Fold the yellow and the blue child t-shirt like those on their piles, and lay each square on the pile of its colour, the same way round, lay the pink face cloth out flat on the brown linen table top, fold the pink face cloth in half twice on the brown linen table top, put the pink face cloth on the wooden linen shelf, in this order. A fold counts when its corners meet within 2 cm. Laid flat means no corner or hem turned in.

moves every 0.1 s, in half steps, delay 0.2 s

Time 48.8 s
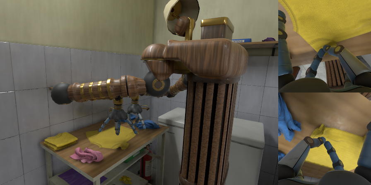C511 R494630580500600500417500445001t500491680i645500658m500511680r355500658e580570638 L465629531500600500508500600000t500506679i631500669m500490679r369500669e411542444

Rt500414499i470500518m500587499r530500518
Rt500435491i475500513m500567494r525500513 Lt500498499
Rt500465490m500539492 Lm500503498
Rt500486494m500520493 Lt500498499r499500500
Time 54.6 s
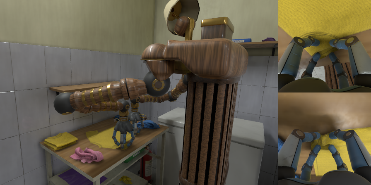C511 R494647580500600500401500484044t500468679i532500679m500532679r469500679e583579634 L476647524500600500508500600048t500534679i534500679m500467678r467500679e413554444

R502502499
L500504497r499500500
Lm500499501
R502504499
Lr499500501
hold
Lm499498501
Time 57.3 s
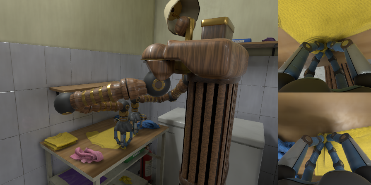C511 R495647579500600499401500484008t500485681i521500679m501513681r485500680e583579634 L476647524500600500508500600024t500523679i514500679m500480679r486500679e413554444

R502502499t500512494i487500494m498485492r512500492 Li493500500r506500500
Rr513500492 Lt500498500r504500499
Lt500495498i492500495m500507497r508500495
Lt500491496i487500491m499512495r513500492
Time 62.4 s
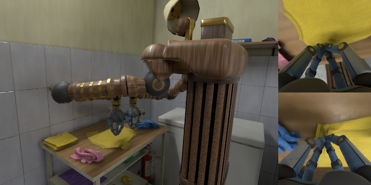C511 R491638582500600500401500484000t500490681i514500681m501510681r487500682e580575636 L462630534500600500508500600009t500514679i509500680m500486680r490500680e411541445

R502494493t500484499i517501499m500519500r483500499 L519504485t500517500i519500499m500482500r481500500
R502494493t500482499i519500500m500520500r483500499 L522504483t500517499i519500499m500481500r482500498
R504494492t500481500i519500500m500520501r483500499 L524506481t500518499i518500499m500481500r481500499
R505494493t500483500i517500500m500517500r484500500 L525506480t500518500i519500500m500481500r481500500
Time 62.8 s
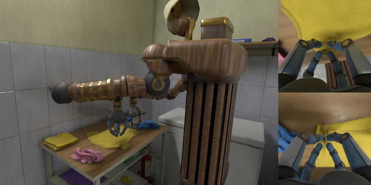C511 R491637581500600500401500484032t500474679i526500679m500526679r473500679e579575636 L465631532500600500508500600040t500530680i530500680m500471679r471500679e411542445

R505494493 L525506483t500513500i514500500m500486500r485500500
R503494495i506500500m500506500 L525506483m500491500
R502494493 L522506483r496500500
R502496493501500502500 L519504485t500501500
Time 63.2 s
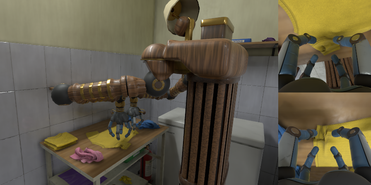C511 R492636580500600500401500485070t500455679i544500679m500544679r456500679e579575636 L470633528500600500508500600080t500550679i549500679m500451679r450500679e411544444

R503496495 L516502488
R503496495 L511502491
hold
hold
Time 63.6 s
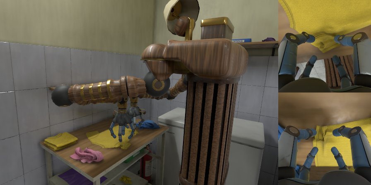C511 R492635579500600500401500484072t500454679i545500679m500545679r455500679e579575636 L474634525500600500508500600084t500552679i551500679m500448679r448500679e411545444

L502498499500498500500
L503498498500492500500
L503500498500486500500
L503500498500480500500
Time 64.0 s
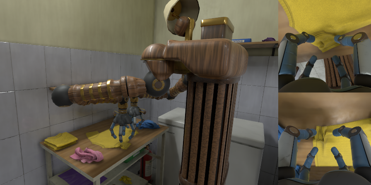C511 R492635579500600500401500484072t500454679i546500679m500545679r455500679e579575636 L474634525500600500506500600084t500552679i551500679m500448679r448500679e411545444

L503500498500476500500
L503502498500474500500
L503502498500472500500
L502502499500470500500
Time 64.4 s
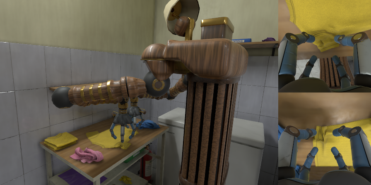C511 R492635579500600500401500485072t500454679i546500679m500545679r455500679e579575636 L474634525500600500490500600084t500552679i551500679m500448679r448500679e412548444

L503504498500468500500
L503508498498468501500
L503508498498468501500
L503508498500470500500
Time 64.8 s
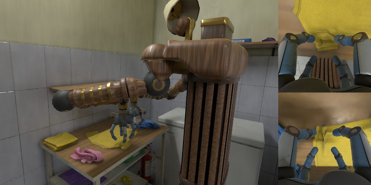C511 R492635579500600500401500485072t500454679i546500679m500545679r455500679e579575636 L475635525500600500467500594084t500552679i551500679m500448679r448500679e412552443

L503510498500472500500e508532491
L502518496501474502500e509532493
L503528498501476502500
L503536498500480500500
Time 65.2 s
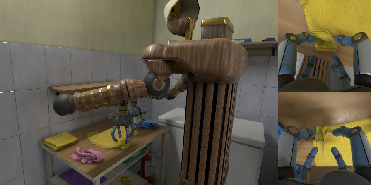C511 R492635579500600500401500485072t500454679i546500679m500545679r455500679e579575636 L475638524500600500446500584084t500552679i551500679m500448679r448500679e414558441

L502538499500484500500
L503524498
L502506499500498500500
hold
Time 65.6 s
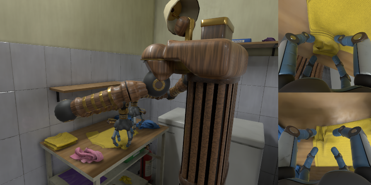C511 R492635579500600500401500485072t500454679i546500679m500545679r455500679e579575636 L475645524500600500435500576084t500552679i551500679m500448679r448500679e416564440

hold
hold
L502504499
L502506499
L500506497
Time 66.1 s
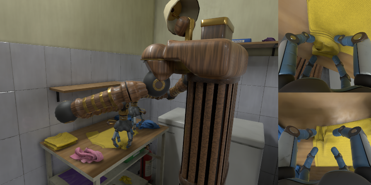C511 R492635579500600500401500485072t500454679i546500679m500545679r455500679e579575636 L475646524500600500435501576084t500552679i551500679m500448679r448500679e416564440

L500506497
L502506499
L502504499
L502504499
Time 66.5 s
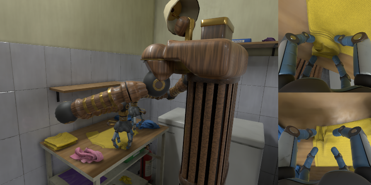C511 R492635579500600500401500485072t500454679i546500679m500545679r455500679e579575636 L475647524500600499435501576084t500552679i551500679m500448679r448500679e416564440

hold
hold
hold
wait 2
Li501501500
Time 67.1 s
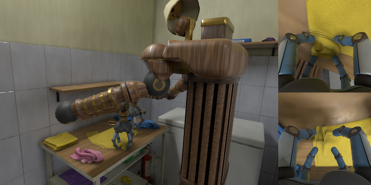C511 R492635579500600500401500485072t500454679i546500679m500545679r455500679e579575636 L475648524500600500435500576084t500551679i552500679m500448679r449500679e416565440

Lr499500501
Lt500501500
Lt500501501r499501501
Lt500498500i498500500m500503500r502500500
Lt500496500i496500500m500505500r505500500
Lt500495500
Lt500495500i496500500m500505500
Lt500496500i496500500m500505500r504500500
L502502496t500495500i496500500m500505500r504500500
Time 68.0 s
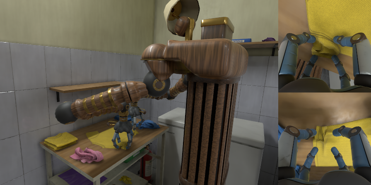C511 R492635579500600500401500485072t500454679i546500679m500545679r455500679e579575636 L475648525500600500435500576075t500547679i548500679m500453679r453500678e416565440

Li496500500m500505500r504500500
Lt500496500i496500500m500505500r504500500
Lt500496500i496500500m500505500r504500500
L500504497t500496500i496500500m500505500
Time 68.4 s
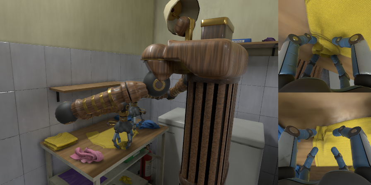C511 R492635579500600500401500485072t500454679i546500679m500545679r455500679e579575636 L475648524500600500435500576064t500542679i544500679m500459679r457500678e416565440

Lt500496500i496500500m500505500r504500500
Lt500496500i496500500m500505500
Lt500496500i496500500m500505500r503500501
Lt500496501i496500501m500505500r503500501
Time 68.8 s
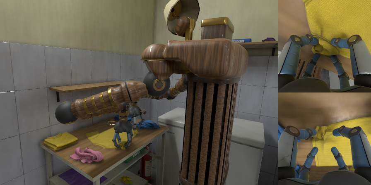C511 R492635579500600500401500485072t500454679i546500679m500545679r455500679e579575636 L475648524500600500435500576054t500538678i540500679m500464679r461500678e416564440

L503502498t500496501i496500501m500505500r504500501
Lt500496500i495500500m500505500r505500500
Lt500494500i494500500m500506500r505500500
Lt500494500i494500500m500506500r505500500
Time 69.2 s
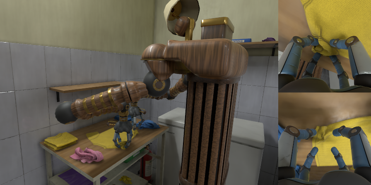C511 R492635579500600500401500485072t500454679i546500679m500545679r455500679e579575636 L475648524500600500435500576044t500533679i535500679m500470679r465500679e416564440

Li494500500m500506500r505500500
Lt500495500i494500500m500506500r505500500
Lt500495500i494500499m500506499r505500500
Lt500495500i494500499m500507499r505500500
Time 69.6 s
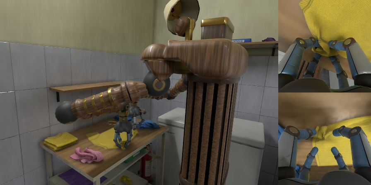C511 R492635579500600500401500485072t500454679i546500679m500545679r455500679e579575636 L475648524500600500435500576032t500527679i529500679m500476680r471500679e416564440

Lt500495500i494500499m500507499r505500500
Lt500495500i495500500r505500500
Lt500495500i495500500m500506500r505500500
Lt500495500i495500500m500506499r505500500
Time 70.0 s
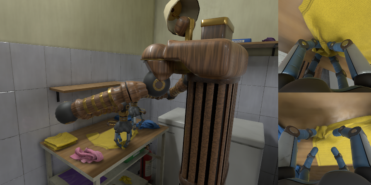C511 R492635579500600500401500485072t500454679i546500679m500545679r455500679e579575636 L475648524500600500435500576020t500521679i523500679m500481679r476500679e416564440

Lt500495500i494500500m500507499r505500500
Lt500494500i494500500m500507499r506500500
Lt500499500i493500499m500508499r506500500
Lt500500499i492500498m500503498r507500499
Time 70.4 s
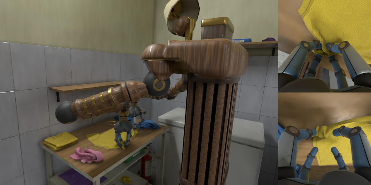C511 R492635579500600500401500485072t500454679i546500679m500545679r455500679e579575636 L476647524500600500435500576012t500516680i519500680m500484681r480500680e416564440

Li496500498r508500499
Lt500495498i493500497m500508496r505500497
L500504497t500491497i489500494m500513494r508500495
Lt500489495i486500492m500517492r511500492
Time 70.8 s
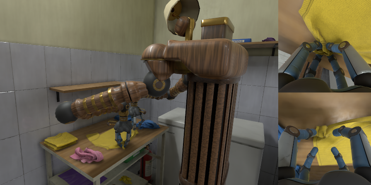C511 R492635579500600500401500485072t500454679i546500679m500545679r455500679e579575636 L476647524500600500435500576013t500517680i518500681m500485680r484500680e416564440

hold
Lr511500494
hold
hold
hold
hold
hold
hold
hold
L500504500
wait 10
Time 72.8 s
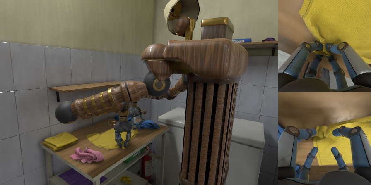C511 R492635579500600500401500485072t500454679i546500679m500545679r455500679e579575636 L476647524500600499435501576008t500515679i517500680m500487680r485500679e416564440

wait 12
L502500499
L502498499
L502496499
L502492499
L500490497
L500490497
L500490500
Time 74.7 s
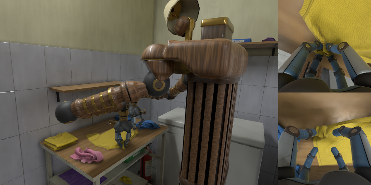C511 R492635579500600500401500485072t500454679i546500679m500545679r455500679e579575636 L476646524500600500435501576008t500515679i517500680m500487680r485500679e416564440

L500490500
L502490499
L502490499
L500488500
